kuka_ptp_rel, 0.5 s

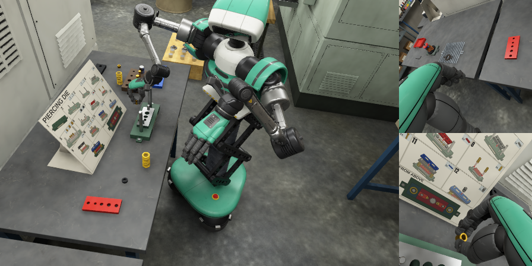R joints 115 46 -115 127 -115 101 -47, 431 -197 974, 3 -5 -100, 58 -81 6, 6, tips 15 33 124, 24 51 125, 6 57 125, -10 43 56, -22 42 51. L joints 71 59 -23 104 65 -105 25, 500 339 1189, 0 0 -100, -100 0 0, 96, tips 15 12 123, 21 -106 124, 4 -106 125, -13 -107 122, -28 -104 102. Torso joints 270. Base. Camera 930 758 1849, -50 -50 -70, -78 62 11

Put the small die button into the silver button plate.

R: PTP_REL {A1 -3.95, A2 -15.72, A3 -0.77, A4 -8.50, A5 6.36, A6 0.23, A7 13.58}
R: GRIP(0.0)
